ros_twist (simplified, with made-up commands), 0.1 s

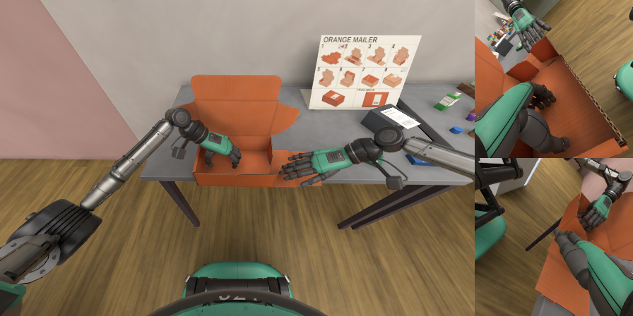R 417 -248 794, 9 6 -99, 0 100 6, 29, tips 55 104 74, 27 143 97, 5 153 102, -17 142 101, -40 122 85. L 475 53 797, 1 0 -100, 1 100 0, 68, tips 15 -5 124, 21 -88 125, 4 -87 125, -13 -88 122, -27 -91 109. Base. Head 0 43. Camera 148 -1 1255, 61 0 -79, 0 -100 0

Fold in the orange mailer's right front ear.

right_twist: {linear: {x: 0.109, y: 0.063, z: 0.044}, angular: {x: -0.48, y: -0.18, z: 0.42}}
right_gripper: {position: 0.030}
right_thumb: {thumb_x: 0.000, thumb_y: 0.000, thumb_z: 0.000}
right_index: {index_x: 0.000, index_y: 0.000, index_z: 0.000}
right_middle: {middle_x: 0.000, middle_y: 0.000, middle_z: 0.000}
right_ring: {ring_x: 0.000, ring_y: 0.000, ring_z: 0.000}
right_little: {little_x: 0.000, little_y: 0.000, little_z: 0.000}
left_twist: {linear: {x: 0.000, y: 0.000, z: 0.000}, angular: {x: 0.00, y: 0.00, z: 0.00}}
left_gripper: {position: 0.066}
left_thumb: {thumb_x: 0.000, thumb_y: 0.000, thumb_z: 0.000}
left_index: {index_x: 0.000, index_y: 0.000, index_z: 0.000}
left_middle: {middle_x: 0.000, middle_y: 0.000, middle_z: 0.000}
left_ring: {ring_x: 0.000, ring_y: 0.000, ring_z: 0.000}
left_little: {little_x: 0.000, little_y: 0.000, little_z: 0.000}
cmd_vel: {linear: {x: 0.000, y: 0.000}, angular: {z: 0.00}}
head: {pan: 0.00, tilt: 0.00}
